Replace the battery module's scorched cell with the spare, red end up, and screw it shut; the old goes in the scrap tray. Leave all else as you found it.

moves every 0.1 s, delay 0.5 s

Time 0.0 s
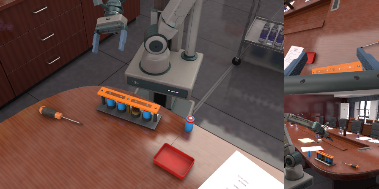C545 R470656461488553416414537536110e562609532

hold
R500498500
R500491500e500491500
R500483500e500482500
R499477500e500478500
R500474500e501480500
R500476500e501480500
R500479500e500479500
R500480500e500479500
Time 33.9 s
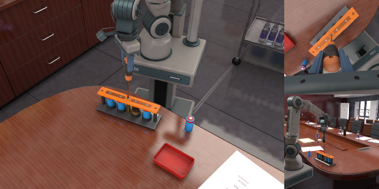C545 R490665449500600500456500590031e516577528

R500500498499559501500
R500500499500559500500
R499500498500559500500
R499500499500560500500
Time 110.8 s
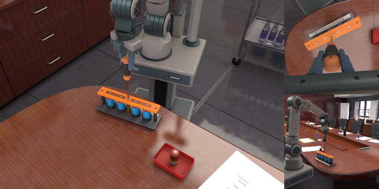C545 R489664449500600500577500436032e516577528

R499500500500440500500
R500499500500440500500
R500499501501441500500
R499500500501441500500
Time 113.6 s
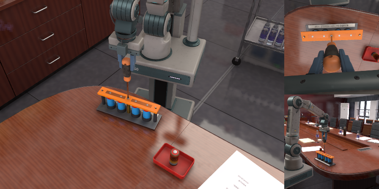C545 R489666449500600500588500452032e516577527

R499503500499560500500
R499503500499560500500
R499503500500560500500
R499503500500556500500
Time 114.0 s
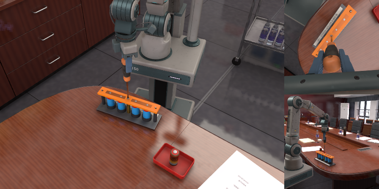C545 R489666449500600500519500402032e516577527

R500503500500535500500
R500503500500513500500
hold
hold
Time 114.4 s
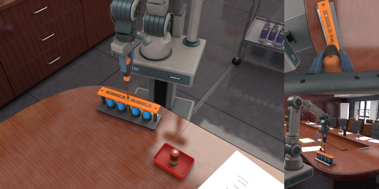C545 R489666449500600500436500423032e516577527

R500498500500502500500
R500494500500500500500
R500494500500478500500
R500497500500454500500
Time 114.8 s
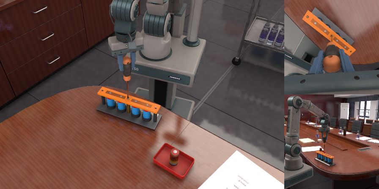C545 R489666449500600500406500467032e516577527

R500500500501443500500
R501500500501441500500
R501499500500440500500
R500499500500440500500
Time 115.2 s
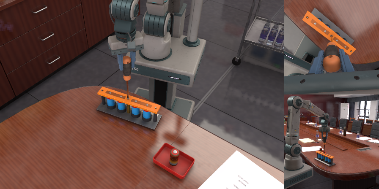C545 R489665449500600500405500467032e516577527

R500500500501441500500
R500500500501441500500
R500500501501441500500
R500500501501440500500
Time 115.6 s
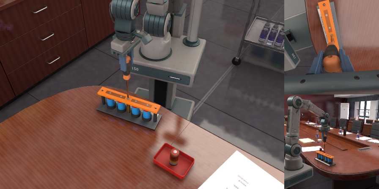C545 R489664449500600500455500411032e516577527

R500500501501440500500
R500500500501441499500
R500499501500441499500
R499499501500440500500
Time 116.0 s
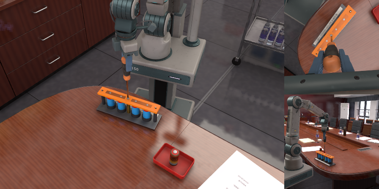C545 R489664448500600500542500409032e516577528

R499500501500440500500
R500500500501441500500
R500500500501441500500
R500500500500440500500
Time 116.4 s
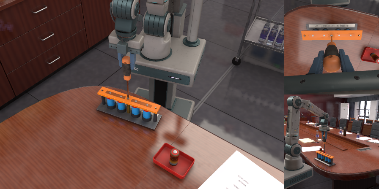C545 R489664449500600500597500476032e516577528

R499500500500440500500
R499499500500441500500
R499499500501441500500
R500500500501444500500
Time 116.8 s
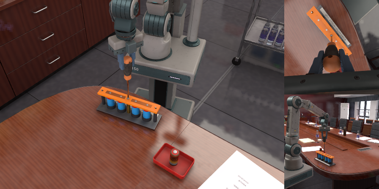C545 R489664449500600500580500560032e516577528

R500500500500465500500
R500500500500488500500
R500504500500498500500
R500508500500504500500
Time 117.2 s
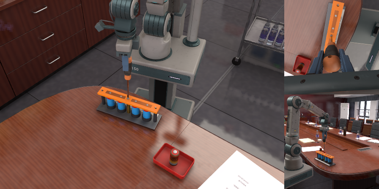C545 R489664449500600500503500600032e516577528

R500506500500524500500
R500503501500547500500
R500502500500557500500
R500502501500559500500
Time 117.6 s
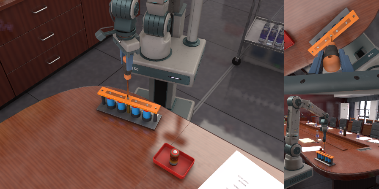C545 R489664449500600500452500587032e516577528

R500502500500560500500
R501502500500560500500
R501502500500560500500
R501502500499560500500
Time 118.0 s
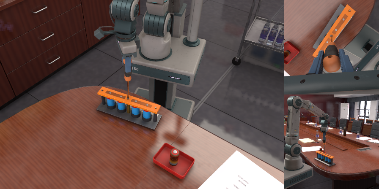C545 R489666449500600500484500599032e516577527

R500502500499560500500
R500502499499560500500
R500502499499560500500
R500502499499560500500
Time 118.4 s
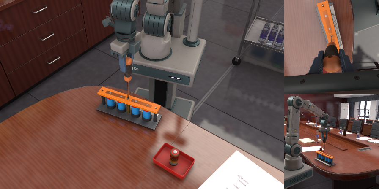C545 R489666449500600500566500575032e516577527

R500502499499560500500
R500502499499560500500
R499502499499560500500
R499502499499560500500
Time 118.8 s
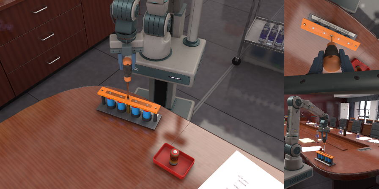C545 R489666449500600500600500495032e516577527

R499502499499560500500
R499502500499560500500
R499502500499560500500
R500502500500560501500
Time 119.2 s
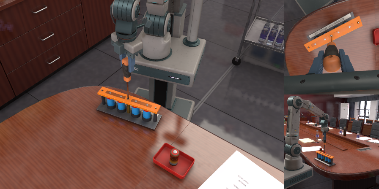C545 R489666449500600500559500419032e516577527

R500502500500560501500
R499502500500555500500
R499502501500535500500
R500502500500513500500
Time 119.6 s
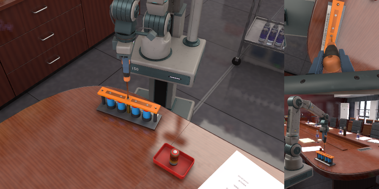C545 R489666449500600500475500403032e516577527

hold
hold
R499498500500502500500
R499495500500500500500
